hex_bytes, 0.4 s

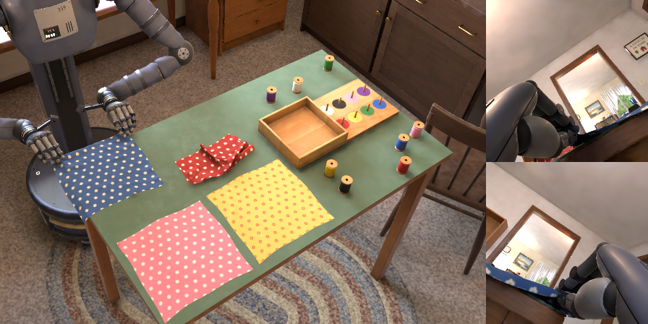R -510 1290 1120, 65 34 -68, 23 -94 -24, 0, tips 13 43 124, 22 48 125, 3 50 126, -13 47 122, -28 49 109. L -335 1290 1239, 44 34 -83, -16 94 30, 0, tips 13 -43 124, 21 -50 126, 4 -48 126, -12 -46 122, -27 -49 109. Base. Camera 1310, 3 75 66, 100 -4 0

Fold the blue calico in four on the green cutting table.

800800800800800800FFF800800800800800800800800800800800800800800800800800800800800800FE9800800800800800800800800800800800800800800800800800800
